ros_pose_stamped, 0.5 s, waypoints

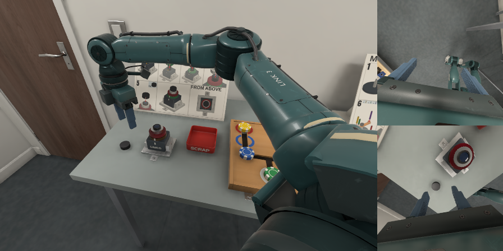R 551 -154 969, 0 -1 -100, -99 -15 0, 56. L 356 374 1072, 0 0 -100, 0 -100 0, 110. Base. Head -37 38. Camera 98 -52 1278, 62 -48 -62, -61 -79 0
right_pose: {position: {x: 0.5513, y: -0.1543, z: 0.9690}, orientation: {x: 0.757, y: -0.654, z: 0.003, w: 0.002}}
right_gripper: {position: 0.0559}
left_pose: {position: {x: 0.3556, y: 0.3741, z: 1.0725}, orientation: {x: 1.000, y: 0.001, z: 0.000, w: 0.000}}
left_gripper: {position: 0.1100}
base: {forward: 0.0000, left: 0.0000, turn_left: 0.000}
head: {pan: -0.654, tilt: 0.666}

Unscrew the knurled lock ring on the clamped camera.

right_pose: {position: {x: 0.4997, y: -0.2217, z: 0.9757}, orientation: {x: 0.623, y: -0.782, z: 0.001, w: 0.001}}
left_pose: {position: {x: 0.3556, y: 0.3740, z: 1.0725}, orientation: {x: 1.000, y: 0.001, z: 0.000, w: 0.000}}
base: {forward: 0.0001, left: 0.0000, turn_left: 0.000}
head: {pan: -0.651, tilt: 0.666}
